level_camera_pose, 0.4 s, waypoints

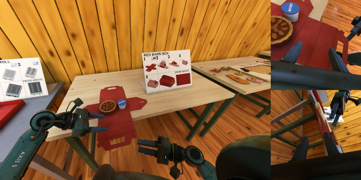R 24 449 189, -97 12 23, -6 -97 24, 40. L -159 391 270, 72 60 35, 44 0 -90, 67. Base. Camera 1263, 0 59 81, 100 0 0
R506612297403512523494403524040 L460598317572560535544500410067 B500500500

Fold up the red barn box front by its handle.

L441597336570558542551501414073
